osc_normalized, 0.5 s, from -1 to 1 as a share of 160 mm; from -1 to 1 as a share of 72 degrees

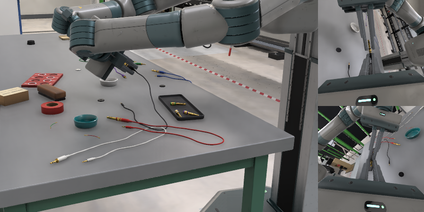R 616 135 116, -58 72 -38, 64 12 -76, 14. L 598 170 104, -54 -70 -46, -59 -8 80, 7. Base. Camera 822 1342 387, -24 -92 -32, -97 25 1

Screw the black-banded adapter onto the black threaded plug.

[-0.001, 0.002, 0.000, 0.431, -0.525, 0.283, 0.78, 0.000, 0.000, 0.000, 0.000, 0.000, 0.000, 0.99, 0.000, 0.000, 0.000]
